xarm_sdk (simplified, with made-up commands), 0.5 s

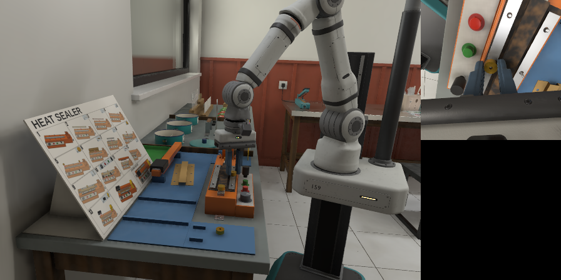R 378 -259 878, 0 0 -100, 70 -71 0, 19. Base. Camera 1154 49 1201, -86 -43 -27, -45 89 3
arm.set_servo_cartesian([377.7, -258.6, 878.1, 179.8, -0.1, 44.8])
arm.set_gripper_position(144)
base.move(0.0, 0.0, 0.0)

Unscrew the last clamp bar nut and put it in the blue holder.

arm.set_servo_cartesian([377.7, -258.6, 877.9, 179.8, -0.1, 109.5])
arm.set_gripper_position(0)
base.move(-0.1, 0.0, 0.0)
